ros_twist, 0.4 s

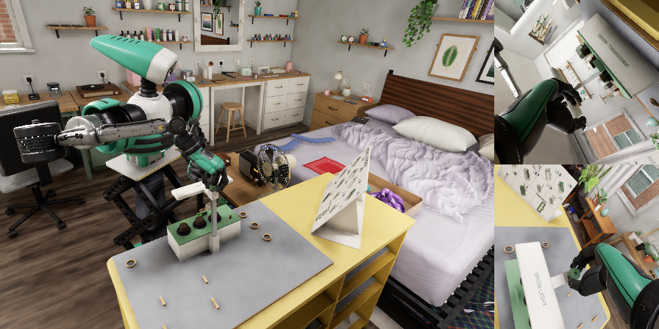R 475 -190 1090, -2 3 -100, 96 29 -1, 17, tips 14 30 125, 24 63 125, 6 62 125, -10 42 56, -22 41 51. L 362 -37 996, 100 -4 0, 4 100 0, 30, tips 15 -24 124, 23 -70 125, 6 -70 126, -10 -40 66, -21 -39 60. Base. Camera 901 -813 1583, -39 78 -48, 88 47 6

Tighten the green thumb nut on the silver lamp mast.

right_twist: {linear: {x: 0.001, y: 0.002, z: 0.001}, angular: {x: -0.04, y: 0.01, z: -2.01}}
right_gripper: {position: 0.002}
right_thumb: {thumb_x: 0.003, thumb_y: 0.001, thumb_z: -0.001}
right_index: {index_x: 0.000, index_y: 0.000, index_z: 0.000}
right_middle: {middle_x: 0.000, middle_y: 0.000, middle_z: 0.000}
right_ring: {ring_x: 0.000, ring_y: 0.004, ring_z: -0.001}
right_little: {little_x: -0.001, little_y: 0.002, little_z: -0.001}
left_twist: {linear: {x: 0.000, y: 0.000, z: 0.000}, angular: {x: 0.00, y: 0.00, z: 0.00}}
left_gripper: {position: 0.030}
left_thumb: {thumb_x: 0.000, thumb_y: 0.000, thumb_z: 0.000}
left_index: {index_x: 0.000, index_y: 0.000, index_z: 0.000}
left_middle: {middle_x: 0.000, middle_y: 0.000, middle_z: 0.000}
left_ring: {ring_x: 0.000, ring_y: 0.000, ring_z: 0.000}
left_little: {little_x: 0.000, little_y: 0.000, little_z: 0.000}
cmd_vel: {linear: {x: 0.000, y: 0.000}, angular: {z: 0.000}}
